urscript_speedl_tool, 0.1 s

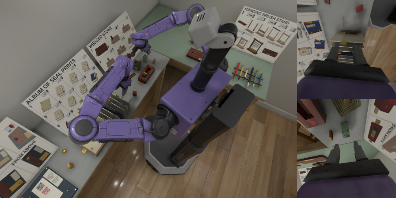R 24 834 865, 24 87 43, -84 -3 54, 44. L -119 775 488, -16 99 -3, 76 10 -64, 44. Base. Camera 949, 4 87 49, 100 -5 0

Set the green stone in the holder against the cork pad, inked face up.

speedl(in_tool([0.007, -0.006, 0.003, 0.00, 0.00, 0.00]), a=5) # right
rq_move(136) # right
speedl(in_tool([-0.272, 0.048, 0.035, 0.12, -0.15, 0.12]), a=5) # left
rq_move(136) # left
set_base([0.000, 0.000, 0.00])
